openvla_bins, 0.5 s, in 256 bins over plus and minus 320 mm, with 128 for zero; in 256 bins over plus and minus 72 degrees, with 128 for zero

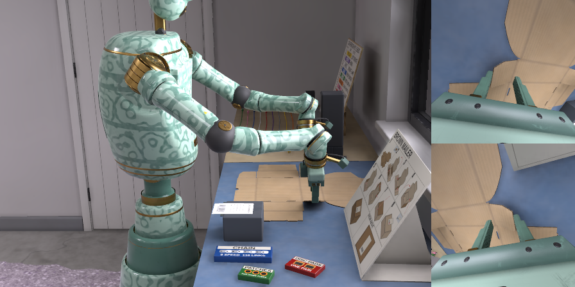R 311 157 1755, 8 82 57, -7 57 -82, 46. L 341 66 2066, 2 100 -4, -10 -3 -99, 46. Base. Camera 702, -4 -96 -28

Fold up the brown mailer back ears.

129 112 137 149 128 126 102 126 120 112 108 128 130 102 128 128 128
